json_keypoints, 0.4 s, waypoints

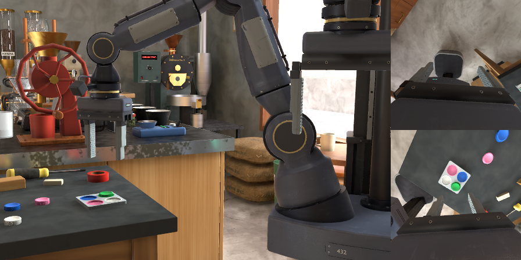R 204 -576 101, 1 0 -100, 0 -100 0, 60. L 438 -83 211, 0 0 -100, 0 -100 0, 110. Camera 1047 -77 284, -94 -32 -13, -33 94 1
{"right": {"points": [203.3, -576.5, 221.4, 204.0, -536.3, 101.4, 204.0, -616.6, 101.4]}, "left": {"points": [438.1, -83.5, 330.8, 438.0, -148.3, 210.7, 437.9, -18.3, 210.9]}}

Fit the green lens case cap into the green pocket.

{"right": {"points": [204.2, -576.6, 255.4, 204.2, -536.3, 135.4, 204.1, -616.6, 135.3]}, "left": {"points": [438.2, -83.1, 330.5, 438.2, -148.0, 210.5, 438.1, -18.0, 210.6]}}
